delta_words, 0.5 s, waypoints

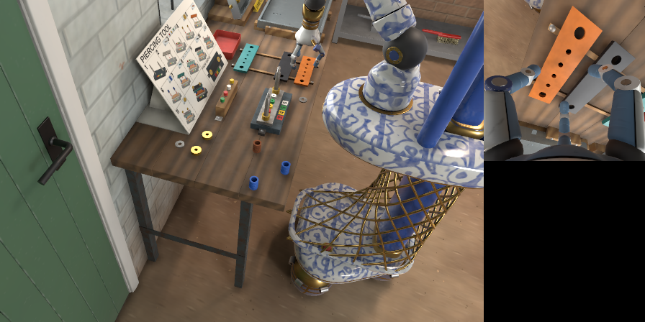R 280 932 1333, -1 100 -1, -96 -1 27, 84, tips 0 -50 147, 43 25 147, -43 25 147. Base. Camera 1745, 4 75 66, 100 -5 0

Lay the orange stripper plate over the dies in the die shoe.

R left 1 down 10 near 1 tipaway 0 open 1i500500500m500500500 B500500500
